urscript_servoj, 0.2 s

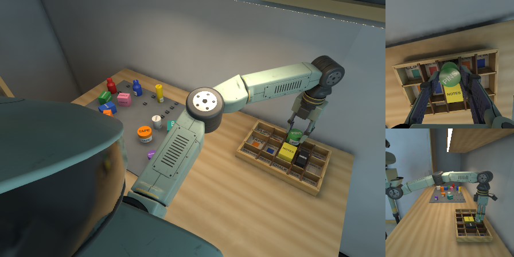R joints 1 107 95 55 73 96 -33, 797 -323 88, 0 0 -100, -39 -92 0, 44. Torso joints 568. Base. Camera 143 -173 677, 65 25 -71, 35 -94 0
servoj([0.0261, 1.8645, 1.6567, 0.9525, 1.2808, 1.6697, -0.5764])
rq_move(162)
set_torso([0.568])
set_base([0.000, 0.000, 0.0000])

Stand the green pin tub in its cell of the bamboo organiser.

servoj([0.0151, 1.8452, 1.6643, 0.9797, 1.2902, 1.6432, -0.5878])
rq_move(182)
